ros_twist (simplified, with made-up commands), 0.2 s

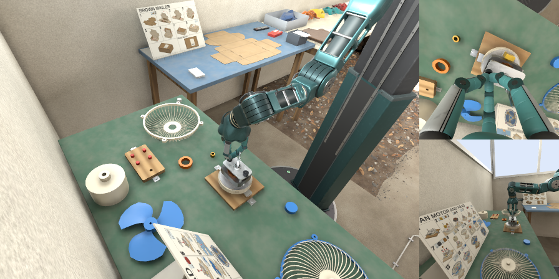R 521 128 908, 0 1 -100, -30 96 1, 0, tips 0 -7 153, 6 4 153, -6 4 153. Base. Camera 749 612 1479, -21 -69 -69, -97 25 5

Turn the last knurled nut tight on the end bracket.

twist: {linear: {x: -0.004, y: -0.005, z: -0.019}, angular: {x: -0.02, y: -0.02, z: 2.23}}
gripper: {position: 0.000}
thumb: {thumb_x: 0.000, thumb_y: -0.006, thumb_z: 0.006}
index: {index_x: 0.004, index_y: -0.001, index_z: 0.004}
middle: {middle_x: -0.005, middle_y: 0.005, middle_z: 0.005}
cmd_vel: {linear: {x: 0.000, y: 0.000}, angular: {z: 0.00}}
